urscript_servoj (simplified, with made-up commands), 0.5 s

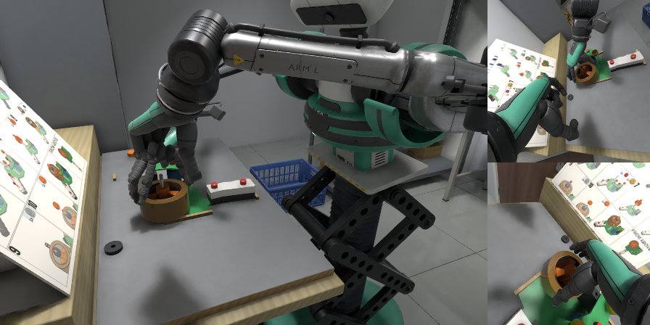R joints 120 30 -115 108 66 -47 69, 529 19 85, 2 8 -100, 91 41 5, 96, tips 15 -14 122, 22 110 123, 4 109 124, -13 107 122, -28 103 103. L joints 129 59 -109 94 129 -66 -40, 526 199 212, 1 -1 -100, -35 94 -1, 37, tips 15 -11 113, 15 -83 114, 7 -44 74, -10 -40 66, -21 -39 60. Torso joints 211. Base. Camera 587 643 440, -33 -84 -43, -93 36 -1
right: servoj([2.0969, 0.5185, -2.0003, 1.8803, 1.1565, -0.8132, 1.1972])
right: rq_move(0)
right: set_thumb([0.015, -0.014, 0.122])
right: set_index([0.022, 0.110, 0.123])
right: set_middle([0.004, 0.109, 0.124])
right: set_ring([-0.013, 0.107, 0.122])
right: set_little([-0.028, 0.103, 0.103])
left: servoj([2.2563, 1.0296, -1.9028, 1.6355, 2.2434, -1.1499, -0.7024])
left: rq_move(156)
left: set_thumb([0.015, -0.011, 0.113])
left: set_index([0.015, -0.083, 0.114])
left: set_middle([0.007, -0.044, 0.074])
left: set_ring([-0.010, -0.040, 0.066])
left: set_little([-0.021, -0.039, 0.060])
set_torso([0.211])
set_base([0.000, 0.000, 0.0000])

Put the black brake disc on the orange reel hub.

right: servoj([2.1274, 0.5286, -1.9697, 1.8821, 1.2179, -0.8413, 1.1542])
right: set_thumb([0.015, -0.019, 0.119])
right: set_index([0.022, 0.112, 0.121])
right: set_middle([0.004, 0.113, 0.121])
right: set_ring([-0.013, 0.113, 0.119])
right: set_little([-0.028, 0.110, 0.099])
left: set_thumb([0.014, -0.011, 0.113])
left: set_middle([0.007, -0.044, 0.075])
left: set_ring([-0.010, -0.040, 0.065])
left: set_little([-0.021, -0.039, 0.059])
set_base([0.000, 0.000, 0.0001])
